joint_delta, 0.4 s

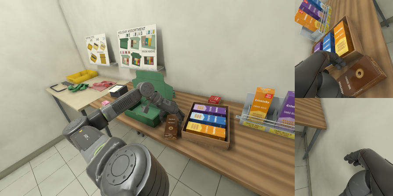R joints 130 79 -53 139 -66 111 -116, 262 -283 291, 0 0 -100, 100 0 0, 96, tips 15 -12 123, 21 106 124, 4 106 125, -13 107 122, -28 104 102. L joints 117 132 -95 113 102 -70 -49, 233 570 59, 7 16 -99, -91 42 0, 73, tips 15 -2 124, 23 -91 126, 6 -91 126, -10 -40 66, -22 -39 59. Torso joints 187. Base. Head 80 28. Camera 87 90 495, 8 87 -49, 97 -18 -15

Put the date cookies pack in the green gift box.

R502499501498501502501500t500500500i500500500r500500500 L510508467499488521487499t500499500i500501500m500501500r500500499l500500500 T499 B500500500 E499500
